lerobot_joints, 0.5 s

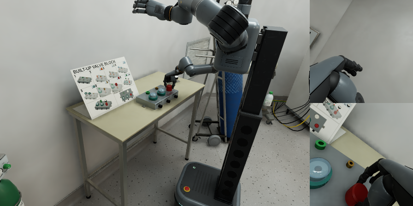R joints 1 34 -51 121 -15 -85 78, 430 -125 928, 1 1 -100, 94 -33 0, 20, tips 10 20 123, 25 67 124, 6 45 63, -14 43 57. L joints -31 103 62 142 -142 50 -32, 494 165 1439, 74 -64 -21, -67 -67 -32, 96, tips 17 13 122, 29 -106 123, 6 -107 125, -18 -107 121. Torso joints 801. Base. Camera 31 1163 1493, 32 -82 -47, -92 -39 5
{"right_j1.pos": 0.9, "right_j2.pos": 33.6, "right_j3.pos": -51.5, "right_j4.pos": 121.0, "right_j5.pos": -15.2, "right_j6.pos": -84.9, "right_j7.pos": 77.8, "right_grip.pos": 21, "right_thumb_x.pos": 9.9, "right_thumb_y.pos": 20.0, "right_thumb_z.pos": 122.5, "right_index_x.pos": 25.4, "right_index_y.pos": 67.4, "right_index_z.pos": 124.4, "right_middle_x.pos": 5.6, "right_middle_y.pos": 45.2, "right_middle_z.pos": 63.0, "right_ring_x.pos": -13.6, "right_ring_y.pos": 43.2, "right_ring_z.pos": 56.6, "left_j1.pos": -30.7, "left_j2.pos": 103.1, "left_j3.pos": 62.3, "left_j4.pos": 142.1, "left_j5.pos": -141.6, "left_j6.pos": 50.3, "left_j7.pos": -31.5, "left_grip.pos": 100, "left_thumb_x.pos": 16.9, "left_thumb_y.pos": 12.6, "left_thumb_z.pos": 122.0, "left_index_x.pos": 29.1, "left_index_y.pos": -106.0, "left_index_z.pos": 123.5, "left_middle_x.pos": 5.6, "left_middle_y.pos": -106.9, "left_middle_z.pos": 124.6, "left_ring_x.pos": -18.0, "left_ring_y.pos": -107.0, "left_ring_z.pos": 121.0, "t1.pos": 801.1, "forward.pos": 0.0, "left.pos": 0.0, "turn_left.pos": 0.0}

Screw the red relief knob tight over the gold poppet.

{"right_j1.pos": 1.0, "right_j2.pos": 33.2, "right_j3.pos": -51.5, "right_j4.pos": 121.0, "right_j5.pos": -15.4, "right_j6.pos": -85.7, "right_j7.pos": 78.1, "right_grip.pos": 25, "right_thumb_x.pos": 9.8, "right_thumb_y.pos": 16.5, "right_thumb_z.pos": 122.5, "right_index_x.pos": 25.6, "right_index_y.pos": 70.4, "right_index_z.pos": 124.9, "right_middle_x.pos": 5.6, "right_middle_y.pos": 45.2, "right_middle_z.pos": 62.9, "right_ring_x.pos": -13.5, "right_ring_y.pos": 43.3, "right_ring_z.pos": 56.6, "left_j1.pos": -30.6, "left_j2.pos": 103.2, "left_j3.pos": 62.3, "left_j4.pos": 142.1, "left_j5.pos": -141.6, "left_j6.pos": 50.3, "left_j7.pos": -31.4, "left_grip.pos": 100, "left_thumb_x.pos": 16.8, "left_thumb_y.pos": 12.6, "left_thumb_z.pos": 122.0, "left_index_x.pos": 29.1, "left_index_y.pos": -105.9, "left_index_z.pos": 123.5, "left_middle_x.pos": 5.6, "left_middle_y.pos": -106.9, "left_middle_z.pos": 124.6, "left_ring_x.pos": -18.0, "left_ring_y.pos": -107.0, "left_ring_z.pos": 121.0, "t1.pos": 801.1, "forward.pos": 0.0, "left.pos": 0.0, "turn_left.pos": 0.0}
